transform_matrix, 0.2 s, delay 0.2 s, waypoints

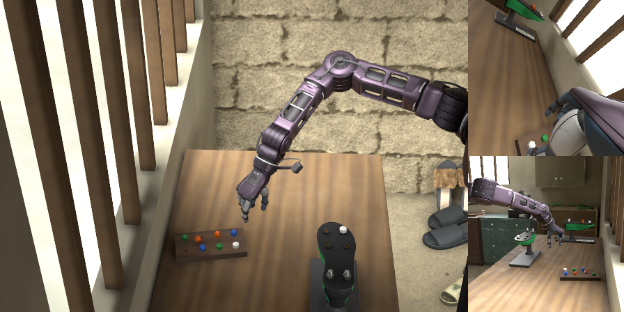R 548 -358 148, -1 1 -100, 99 17 -1, 33, tips 12 8 104, 13 71 105, 6 36 62, -8 34 55, -18 33 50. Base. Camera 1427 904 1451, -44 -68 -59, -83 56 -3
matrix: -0.165 0.986 -0.013 0.548 0.986 0.165 0.005 -0.358 0.007 -0.012 -1.000 0.148; gripper: 0.033; thumb: 0.012 0.008 0.104; index: 0.013 0.071 0.105; middle: 0.006 0.036 0.062; ring: -0.008 0.034 0.055; little: -0.018 0.033 0.050
base: 0.000 0.000 0.000

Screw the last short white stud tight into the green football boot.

matrix: -0.376 0.927 -0.006 0.566 0.927 0.376 0.002 -0.385 0.004 -0.005 -1.000 0.132; little: -0.018 0.033 0.049
